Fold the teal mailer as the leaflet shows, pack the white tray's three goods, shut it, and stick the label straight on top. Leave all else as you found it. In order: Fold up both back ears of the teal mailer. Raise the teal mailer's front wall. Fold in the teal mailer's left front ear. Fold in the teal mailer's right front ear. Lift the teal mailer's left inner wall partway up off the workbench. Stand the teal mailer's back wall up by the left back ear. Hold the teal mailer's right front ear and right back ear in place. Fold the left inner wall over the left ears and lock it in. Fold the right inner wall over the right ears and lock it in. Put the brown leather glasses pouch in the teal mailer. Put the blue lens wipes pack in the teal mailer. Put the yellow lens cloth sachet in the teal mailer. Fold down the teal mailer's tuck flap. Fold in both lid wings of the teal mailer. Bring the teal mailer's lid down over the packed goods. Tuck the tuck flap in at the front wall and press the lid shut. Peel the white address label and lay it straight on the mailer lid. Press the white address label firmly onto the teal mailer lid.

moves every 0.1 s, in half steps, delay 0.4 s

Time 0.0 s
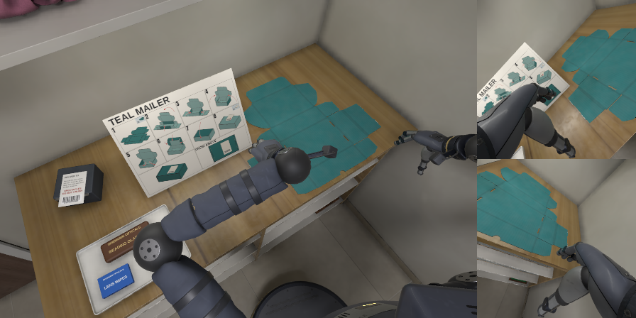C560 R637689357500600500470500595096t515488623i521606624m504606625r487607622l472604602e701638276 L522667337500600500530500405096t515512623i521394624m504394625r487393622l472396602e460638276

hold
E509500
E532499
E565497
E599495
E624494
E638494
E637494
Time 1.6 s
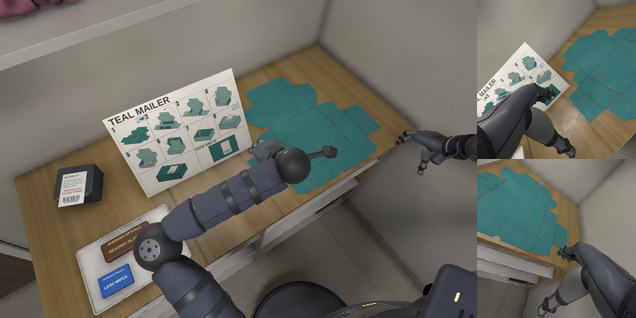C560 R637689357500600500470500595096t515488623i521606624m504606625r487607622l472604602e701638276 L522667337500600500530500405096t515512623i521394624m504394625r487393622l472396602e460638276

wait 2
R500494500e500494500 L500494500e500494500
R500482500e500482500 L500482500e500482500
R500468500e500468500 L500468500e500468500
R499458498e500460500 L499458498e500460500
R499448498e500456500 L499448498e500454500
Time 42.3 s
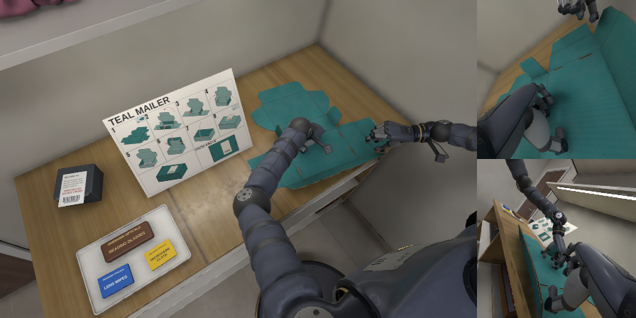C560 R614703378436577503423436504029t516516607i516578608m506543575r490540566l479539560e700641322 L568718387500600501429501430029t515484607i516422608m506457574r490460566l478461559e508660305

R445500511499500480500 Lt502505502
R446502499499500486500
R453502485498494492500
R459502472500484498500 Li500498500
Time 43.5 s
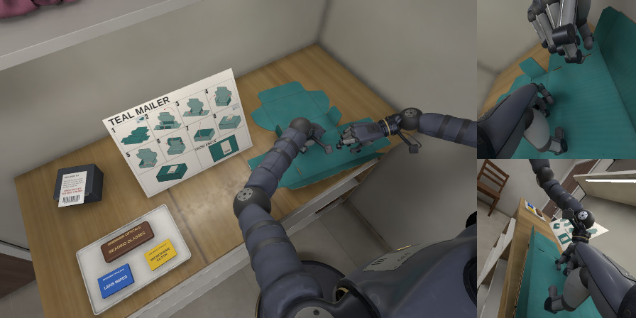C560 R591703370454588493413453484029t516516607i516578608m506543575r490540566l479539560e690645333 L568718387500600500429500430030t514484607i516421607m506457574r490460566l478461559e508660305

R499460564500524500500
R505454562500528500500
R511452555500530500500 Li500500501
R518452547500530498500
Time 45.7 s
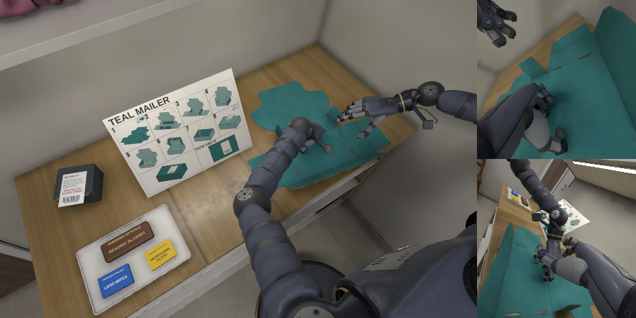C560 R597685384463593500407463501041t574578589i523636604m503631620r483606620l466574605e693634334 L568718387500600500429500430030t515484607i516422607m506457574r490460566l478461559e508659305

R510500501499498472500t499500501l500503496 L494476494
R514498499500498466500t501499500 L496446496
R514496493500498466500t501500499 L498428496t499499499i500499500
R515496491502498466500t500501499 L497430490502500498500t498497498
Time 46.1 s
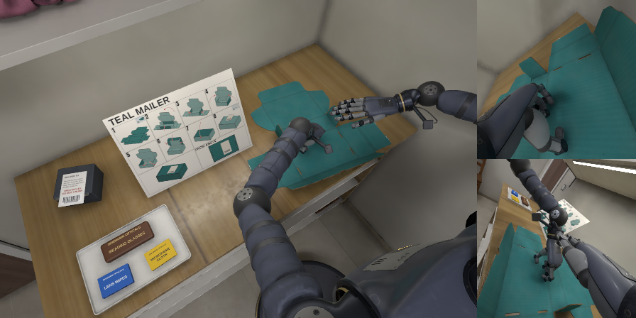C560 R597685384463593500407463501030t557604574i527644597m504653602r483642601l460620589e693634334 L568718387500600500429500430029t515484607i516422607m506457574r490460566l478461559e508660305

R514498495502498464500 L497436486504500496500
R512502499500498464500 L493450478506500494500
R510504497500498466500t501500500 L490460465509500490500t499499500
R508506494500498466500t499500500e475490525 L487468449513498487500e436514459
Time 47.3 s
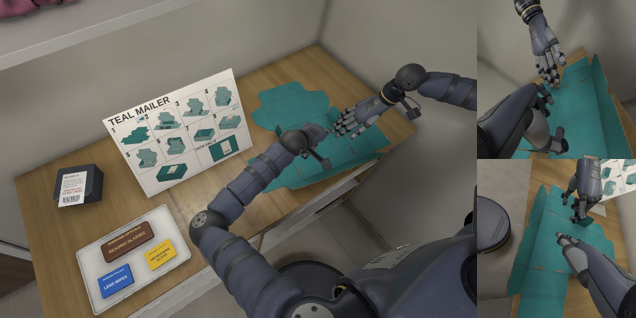C560 R608688382535594501406535497030t556604574i527644597m504654602r483645598l460623585e682629346 L563693367517597518432525431030t516484607i516422607m506457574r490460566l478461559e480662288

R496542498 L485500441517500483500
R506528500 L489510451513500487500
R512528499 L492518462511498491500
R520536499 L495530476506500494500
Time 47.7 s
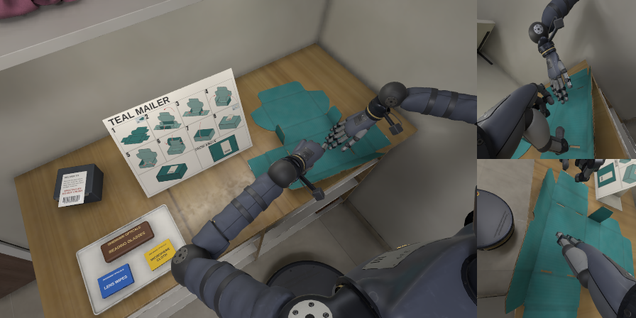C560 R605704380538593501408538497030t556604574i527644597m504654602r483645598l460623585e678635348 L560690352529591531438542434030t516484607i516422607m506457574r490460566l478461559e471669269

R522544499m500497504 L497540490
R514538499m500496505r500501499 L496530500
R510530499i499497503m500492510r499501499
Ri499497503m500491512 L498504506
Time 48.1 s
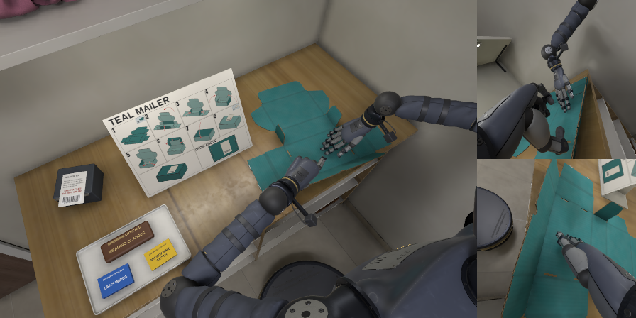C560 R605711380536593502407536497031t556604574i527644597m504656598r483645598l460623585e677637347 L557691341537583541443555439030t516484607i516422607m506457574r490460566l478461559e468672253

R506524498i499497503m500488516r499499501
Ri499497502m500486517r499498502
R506524498497500482500i499497503m500486517r499498501
Rm500486517 L500502506
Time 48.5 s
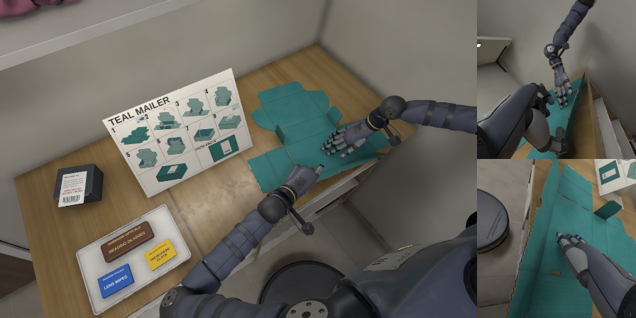C560 R607714380531595503405531497035t556604574i527646595m504661591r483647595l460623585e680638345 L557696339538583541443556440030t516484607i516422607m506457574r490460566l478461559e467673250

R508524498i500499501m500484518r499497502 L497502510
Ri500499501m500483519
Ri499499502m500482520r500499501
Ri499499501m499480521r500501500
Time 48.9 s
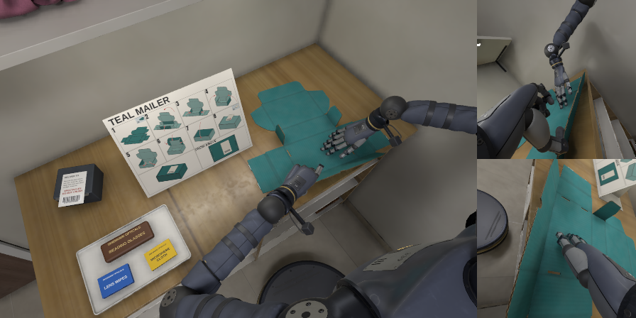C560 R607714380529596503404529497033t556604574i527644595m505660593r483646596l460623585e681638344 L557696339538583541443556440030t516484607i516422607m506457574r490460566l478461559e467673250

Ri499499502m499480522r500501500
Ri499498503m499479522r500500501 L498510504500498498500
Ri499497503m499478523r500498502 L496532504502498494500
Ri499498502m499479522r500499501 L492548508506500492500
Rm499478522 L485546515508500492500
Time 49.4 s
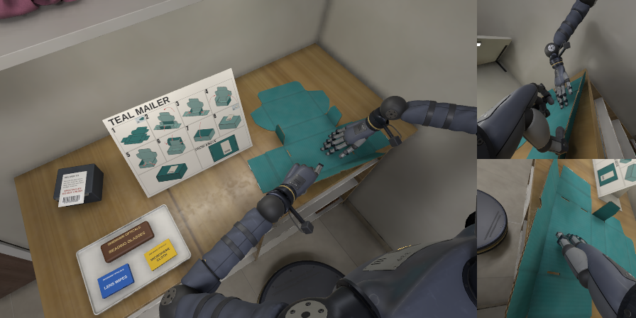C560 R606714380529596503404529497033t556604574i527644596m505659594r482645597l460623585e681638344 L557696340538583541443556440030t516484607i516422607m506457574r490460566l478461559e467673251

Ri499499502m499476523 L481530525506500494500
Rm499475523 L480508529504500496500
Ri500500501m499474523 L482492529502500496500
L484490529
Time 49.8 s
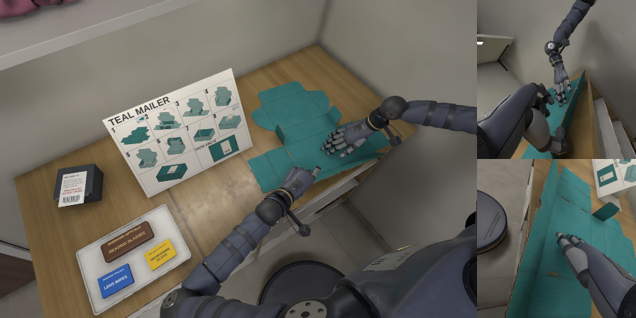C560 R606714380529596503404529497032t556604574i527642598m504658596r482644598l460623585e681638344 L556702340541580543446560441030t516484607i516422607m506457574r490460566l478461559e468673249

Ri500498502m499474523 L484492531500500500500
Ri500497503 L484498539t500500499
Ri500501498 L485500549498500502500
Rm500474523 L495498556492500508500t499500499
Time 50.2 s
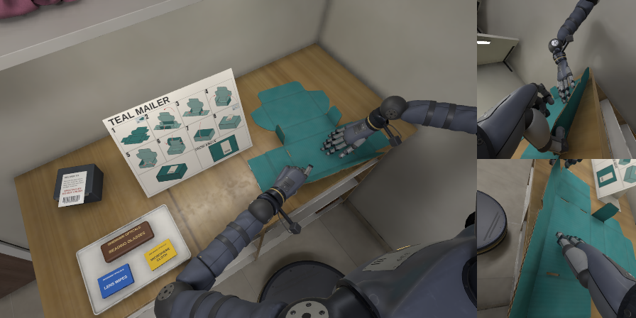C560 R606714380528596504404528497031t556604574i526642599m504657597r482644598l460623585e681638344 L552704345544577547448564443030t516484607i516422607m506457574r490460566l478461559e465669253

Ri500501498 L507496558487500511500
Ri500501498m500473524 L519498557485500513500
Ri500501499 L529498552483500515500t498500500
Rm499472524 L538500544485500513500
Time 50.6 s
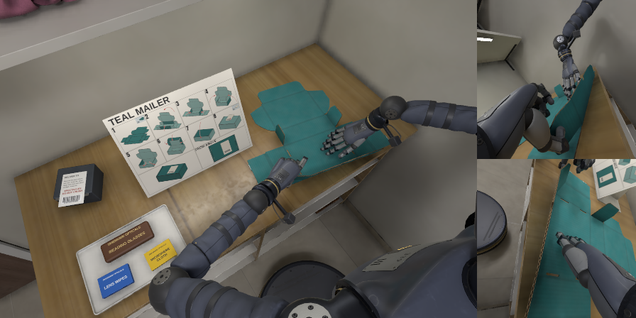C560 R605713380528596504404528497030t556604574i526641599m504656598r482644598l460623585e681638344 L548703352544577547448564443030t517484607i516422607m506457574r490460566l478461559e463663261

Rm499471525 L544502534489502509500
L551502521496508506500
L554502505498516502500
Rm499470525 L553506491500524500500t501500500
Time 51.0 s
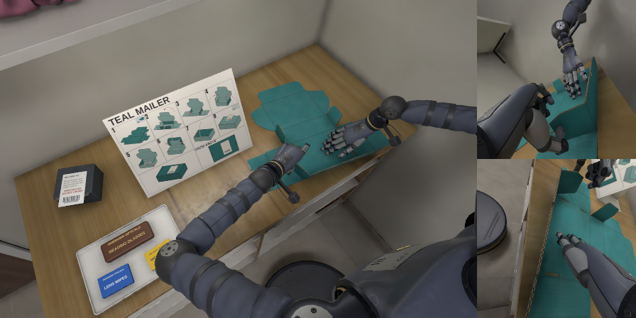C560 R606713380528596504404528497031t556604574i526643597m505656598r482644598l460623585e681638344 L552702363536585538442552437030t516484607i516422607m506457574r490460566l478461559e466659274

L555508479500528498500
L550510473500528500500
Rm499470525 L540512472500526500500t501500500e542370584
L529512474498524502500e549390567
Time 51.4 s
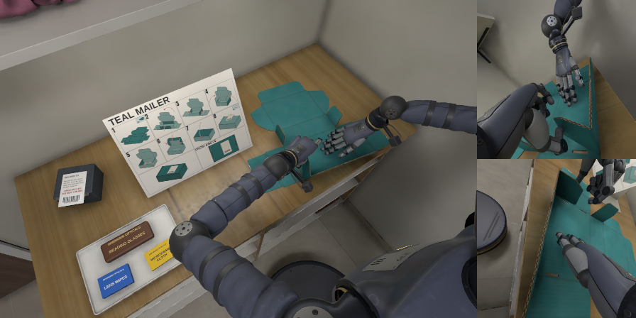C560 R605713380528596504404528497031t556604574i526644597m505656599r482644598l460623585e681638344 L562702367534589532436547439030t514484607i516422607m506457574r490460566l478461559e473656285

L517508479498518502500t501500500e538430540
Rm499469525 L489490511498500500500
L470474538498484500500t502500500
L468468540498480500500
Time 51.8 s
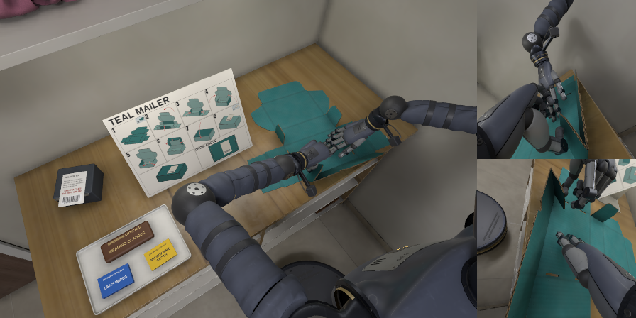C560 R605713380528596504404528497031t556604574i526644597m505656599r482644598l460623585e681638344 L573704361540588526425548454030t515484607i516422607m506457574r490460566l478461559e478634300

L474468531498482500500
L475466525500480500500t499500500
L465464522500476500500
L443466521500472502500
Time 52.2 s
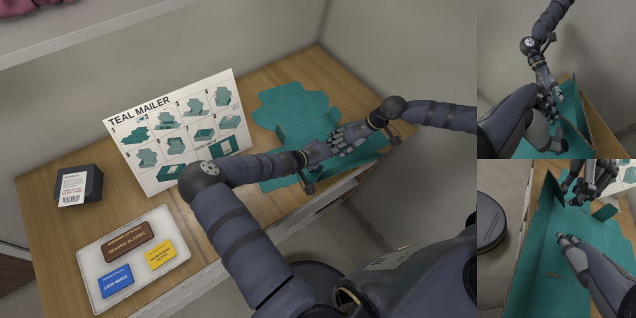C560 R605713380528596504404528497031t556604574i526644597m504656599r482644598l460623585e681638344 L572701361540588524424547455030t516484607i516422607m506457574r490460566l478461559e480625304

L425478508496480506500
L408500495489490509500
L400512491487494511500
L403520487487496511500
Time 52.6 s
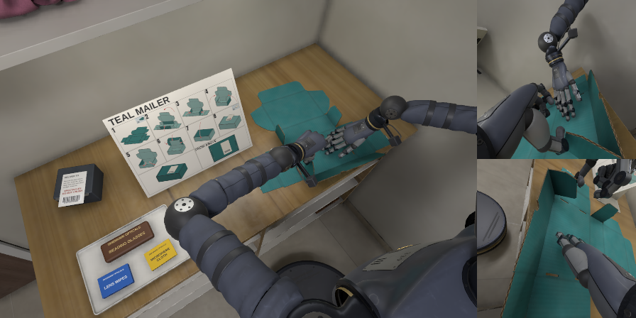C560 R605713380528596504404528497031t556604574i526644597m504655599r482644598l460623585e681638344 L565694366536589529432546443030t516484607i516422607m506457574r490460566l478461559e471645290

L413534487487500513500
L423546488485502513500
L431560488485502515500
L435570488485502515500
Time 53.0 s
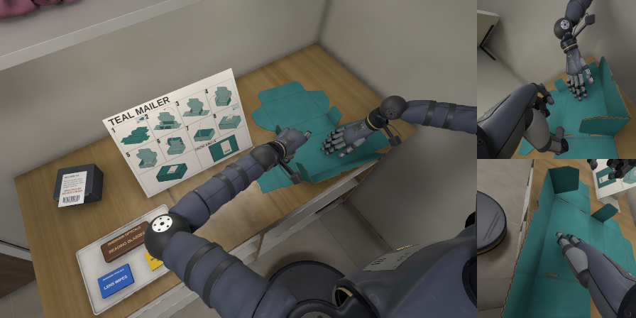C560 R605713380528596504404528497031t556604574i526644597m504655599r482644598l460623585e681638344 L546692365528592528436539434030t516484607i516422607m506457574r490460566l478461559e462641281

L437574489485504513500
L443566489485504513500
L466540494
L490514501
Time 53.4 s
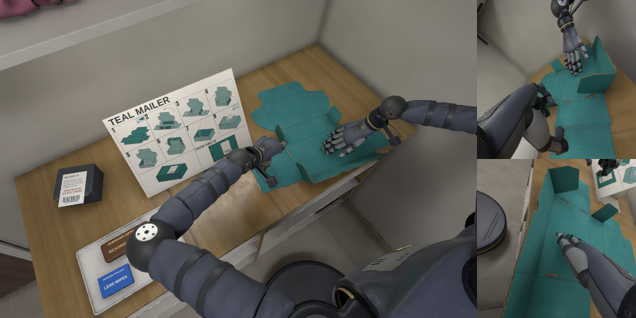C560 R605713380528596504404528497031t556604574i526644597m504655599r482644598l460623585e681638344 L528701361518597519432526431030t516484607i516422607m506457574r490460566l478461559e458636276

hold
hold
hold
hold
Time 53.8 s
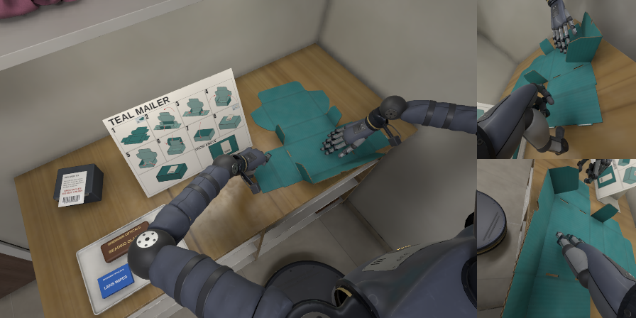C560 R605713380528596504404528497031t556604574i526644597m504655599r482644598l460623585e681638344 L516713357510599510429514431030t516484607i516422607m506457574r490460566l478461559e457640273

L504502504
hold
hold
R516526499 L504500506
R508510498 L508488508502500498500
